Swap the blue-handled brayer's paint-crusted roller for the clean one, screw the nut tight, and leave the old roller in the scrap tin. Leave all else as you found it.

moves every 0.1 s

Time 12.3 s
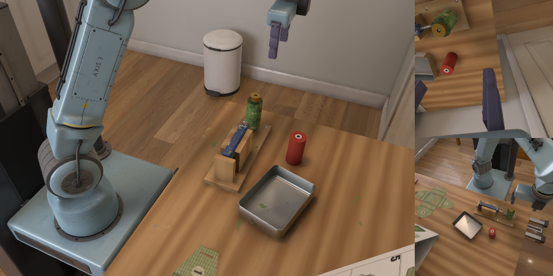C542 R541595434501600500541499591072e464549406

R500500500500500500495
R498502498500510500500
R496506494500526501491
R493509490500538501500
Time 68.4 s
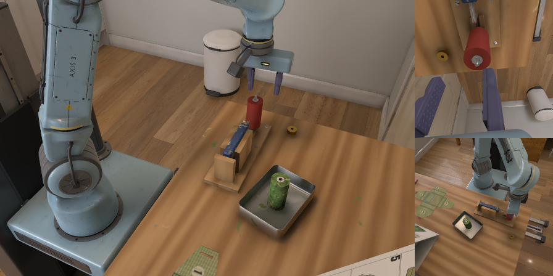C542 R527617421501600500404501529048e452543397

R545508492500474501492
R542525493500474500500
R532537495500475500500
R522546496501478500500
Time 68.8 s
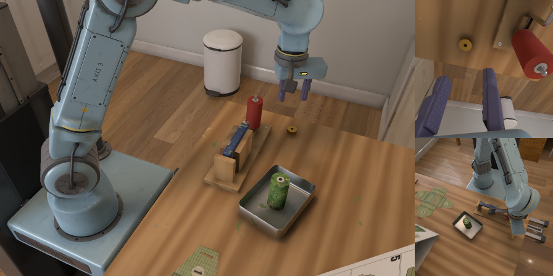C542 R544626418499600499400499491040e469550399

R511542498501483499496
R505533499500488499500
R501521500500493500500
R500509500
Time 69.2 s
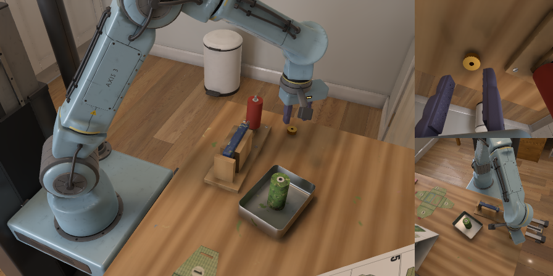C542 R548640418499600500404499472036e476554399

hold
hold
R500507502
R501513503e504504506
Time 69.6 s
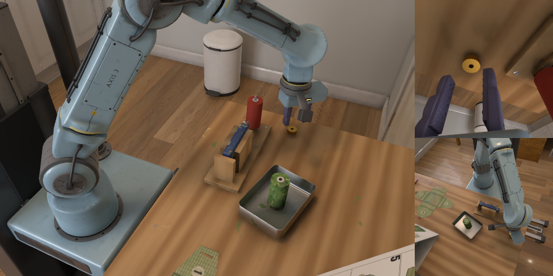C542 R547641418500600500404500471036e477555399

R501518503
R501517502500500499496
R502514501
R502509501
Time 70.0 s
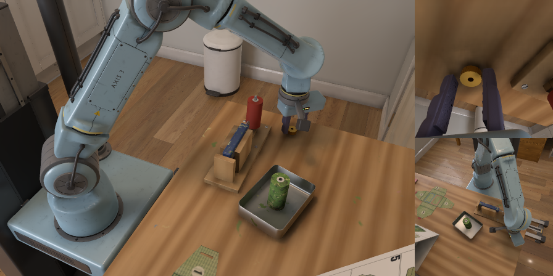C542 R548648419500600500404500471032e479557401

R502504501
hold
hold
R500500500500500500468
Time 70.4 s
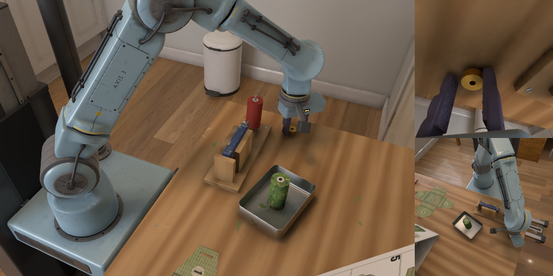C542 R549649419500600500404500471032e480557401

hold
hold
hold
hold
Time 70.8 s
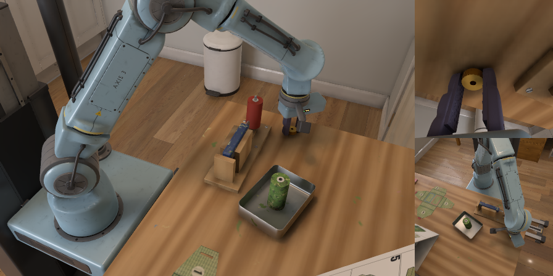C542 R549649419500600500404500471023e480557401

hold
R500489500500498500500
R499477500500495500500
R496463499500489500500
